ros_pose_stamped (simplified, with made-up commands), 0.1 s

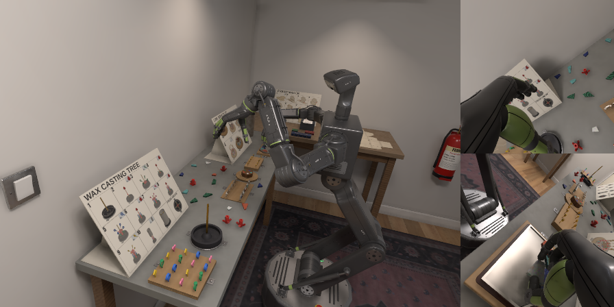R 411 -412 38, 1 1 -100, -18 98 1, 17, tips 17 24 107, 17 68 108, 6 45 62, -10 43 56, -22 42 51. L 427 389 360, 1 0 -100, -100 -1 -1, 96, tips 15 12 123, 21 -106 124, 4 -106 125, -13 -107 122, -28 -104 102. Base. Camera 125 1364 736, 27 -88 -40, -94 -33 7
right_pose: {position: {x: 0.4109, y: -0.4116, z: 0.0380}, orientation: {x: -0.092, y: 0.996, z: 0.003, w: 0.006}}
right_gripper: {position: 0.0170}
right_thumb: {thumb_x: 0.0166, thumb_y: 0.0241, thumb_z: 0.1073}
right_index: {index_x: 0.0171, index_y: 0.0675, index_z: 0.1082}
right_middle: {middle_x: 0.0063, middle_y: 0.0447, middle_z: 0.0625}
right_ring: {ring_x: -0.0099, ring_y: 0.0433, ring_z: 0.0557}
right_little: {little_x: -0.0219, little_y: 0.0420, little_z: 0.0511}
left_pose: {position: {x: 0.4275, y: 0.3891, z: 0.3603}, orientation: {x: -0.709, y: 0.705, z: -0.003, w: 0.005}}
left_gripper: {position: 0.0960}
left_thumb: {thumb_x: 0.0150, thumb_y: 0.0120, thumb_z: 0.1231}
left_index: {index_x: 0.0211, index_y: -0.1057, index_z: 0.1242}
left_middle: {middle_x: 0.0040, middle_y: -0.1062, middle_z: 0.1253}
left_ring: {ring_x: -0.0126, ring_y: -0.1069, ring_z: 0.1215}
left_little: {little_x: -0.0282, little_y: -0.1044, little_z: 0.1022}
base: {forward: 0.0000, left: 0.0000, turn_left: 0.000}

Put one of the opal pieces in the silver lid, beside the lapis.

right_pose: {position: {x: 0.4116, y: -0.4078, z: 0.0335}, orientation: {x: -0.088, y: 0.996, z: 0.003, w: 0.005}}
right_gripper: {position: 0.0017}
right_thumb: {thumb_x: 0.0163, thumb_y: 0.0292, thumb_z: 0.1051}
right_index: {index_x: 0.0181, index_y: 0.0605, index_z: 0.1053}
right_middle: {middle_x: 0.0063, middle_y: 0.0447, middle_z: 0.0624}
right_ring: {ring_x: -0.0100, ring_y: 0.0436, ring_z: 0.0554}
right_little: {little_x: -0.0216, little_y: 0.0421, little_z: 0.0512}
left_pose: {position: {x: 0.4277, y: 0.3889, z: 0.3602}, orientation: {x: -0.710, y: 0.705, z: -0.003, w: 0.004}}
